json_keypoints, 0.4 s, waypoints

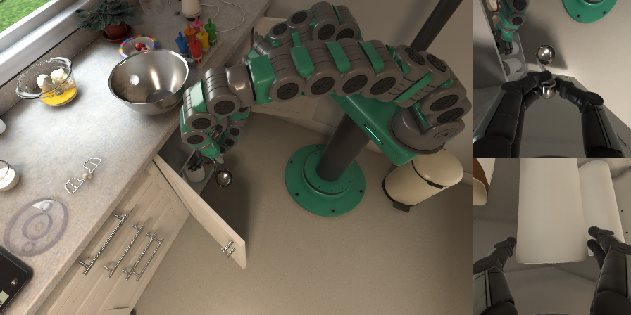R 782 -339 205, 72 -32 -61, 41 91 0, 113, tips 0 -66 145, 12 64 146, -12 65 147. L 717 -26 643, -16 -4 -99, -45 89 4, 0, tips 0 9 144, 12 -8 145, -12 -9 146. Camera 804 401 1395, -19 -46 -87, -90 43 -4
{"right": {"points": [694.9, -300.5, 278.1, 754.5, -400.2, 205.0, 808.7, -278.3, 204.6], "thumb": [0.0, -66.2, 145.2], "index": [11.5, 63.6, 146.5], "middle": [-11.5, 64.9, 146.9]}, "left": {"points": [736.6, -21.4, 761.1, 712.9, -17.1, 643.1, 722.0, -35.1, 642.3], "thumb": [0.0, 8.6, 144.4], "index": [11.5, -8.4, 145.4], "middle": [-11.5, -9.0, 146.2]}}

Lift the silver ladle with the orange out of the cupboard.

{"right": {"points": [694.9, -300.1, 278.0, 752.9, -403.6, 204.9, 810.3, -274.2, 204.4], "thumb": [0.0, -70.1, 145.3], "index": [11.5, 68.9, 146.3], "middle": [-11.5, 68.5, 146.9]}, "left": {"points": [736.7, -21.2, 761.4, 713.0, -17.1, 643.4, 722.1, -34.9, 642.7], "thumb": [0.0, -1.0, 140.1], "index": [11.5, -1.3, 142.4], "middle": [-11.5, -3.6, 143.9]}}
